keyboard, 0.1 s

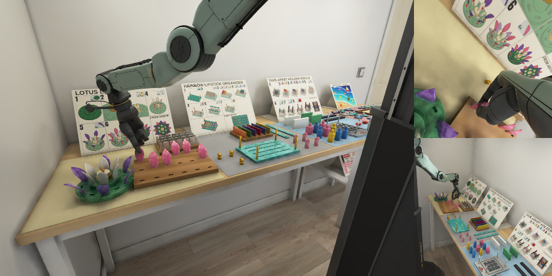R -268 301 676, 43 79 -44, -16 54 83, 0, tips 19 46 148, 22 65 150, 8 52 87, -14 49 77. Base. Camera 357, -1 36 93, 100 2 0

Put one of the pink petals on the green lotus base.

> r7 s1 middle 0 0 -2 ring 0 0 -2
